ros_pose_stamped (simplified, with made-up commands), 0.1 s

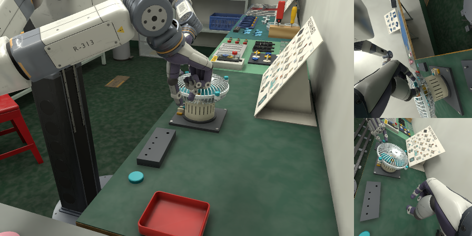R 459 -258 191, 0 0 -100, 50 87 0, 10, tips 15 29 124, 15 64 125, 7 43 74, -10 40 66, -21 39 60. L 359 71 130, 61 -60 -52, 71 71 1, 11, tips 16 -28 125, 15 -64 126, 7 -43 70, -10 -41 63, -21 -39 58. Base. Camera 628 -820 459, -28 83 -48, 95 32 0
right_pose: {position: {x: 0.4591, y: -0.2585, z: 0.1914}, orientation: {x: -0.259, y: -0.966, z: 0.002, w: 0.000}}
right_gripper: {position: 0.0100}
right_thumb: {thumb_x: 0.0148, thumb_y: 0.0289, thumb_z: 0.1239}
right_index: {index_x: 0.0153, index_y: 0.0643, index_z: 0.1252}
right_middle: {middle_x: 0.0066, middle_y: 0.0435, middle_z: 0.0742}
right_ring: {ring_x: -0.0100, ring_y: 0.0402, ring_z: 0.0658}
right_little: {little_x: -0.0212, little_y: 0.0389, little_z: 0.0597}
left_pose: {position: {x: 0.3586, y: 0.0710, z: 0.1305}, orientation: {x: 0.337, y: 0.804, z: -0.181, w: 0.455}}
left_gripper: {position: 0.0105}
left_thumb: {thumb_x: 0.0155, thumb_y: -0.0284, thumb_z: 0.1248}
left_index: {index_x: 0.0153, index_y: -0.0644, index_z: 0.1256}
left_middle: {middle_x: 0.0068, middle_y: -0.0435, middle_z: 0.0698}
left_ring: {ring_x: -0.0103, ring_y: -0.0410, ring_z: 0.0630}
left_little: {little_x: -0.0212, little_y: -0.0387, little_z: 0.0576}
base: {forward: 0.0000, left: 0.0000, turn_left: 0.000}

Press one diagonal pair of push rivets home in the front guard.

right_pose: {position: {x: 0.4588, y: -0.2582, z: 0.1916}, orientation: {x: -0.259, y: -0.966, z: 0.002, w: 0.000}}
right_gripper: {position: 0.0105}
right_thumb: {thumb_x: 0.0147, thumb_y: 0.0289, thumb_z: 0.1238}
right_index: {index_x: 0.0151, index_y: 0.0642, index_z: 0.1251}
right_middle: {middle_x: 0.0065, middle_y: 0.0435, middle_z: 0.0744}
right_ring: {ring_x: -0.0101, ring_y: 0.0408, ring_z: 0.0650}
right_little: {little_x: -0.0209, little_y: 0.0390, little_z: 0.0592}
left_pose: {position: {x: 0.3586, y: 0.0710, z: 0.1335}, orientation: {x: 0.337, y: 0.804, z: -0.181, w: 0.455}}
left_gripper: {position: 0.0099}
left_thumb: {thumb_x: 0.0153, thumb_y: -0.0286, thumb_z: 0.1248}
left_index: {index_x: 0.0148, index_y: -0.0650, index_z: 0.1258}
left_middle: {middle_x: 0.0058, middle_y: -0.0435, middle_z: 0.0718}
left_ring: {ring_x: -0.0103, ring_y: -0.0410, ring_z: 0.0650}
left_little: {little_x: -0.0205, little_y: -0.0383, little_z: 0.0578}
